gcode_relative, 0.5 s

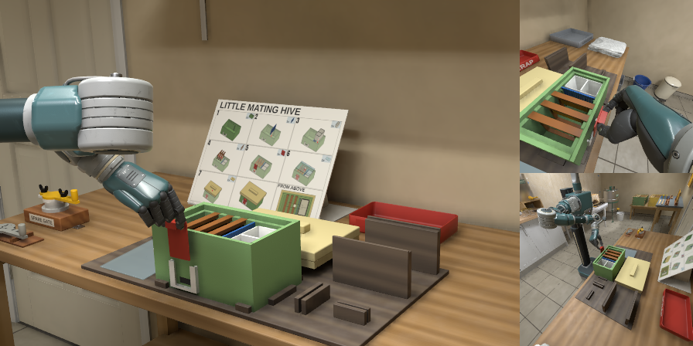R 444 -318 157, 47 -4 -88, -2 -100 3, 12, tips 15 29 124, 15 67 125, 7 45 63, -10 43 56, -22 42 51. Base. Camera -405 -1173 553, 77 59 -25, 60 -80 -4

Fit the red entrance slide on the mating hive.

G91 G1 X5.8 Y1.5 Z-3.3 A1.5 B0.0 C0.5 S0.0
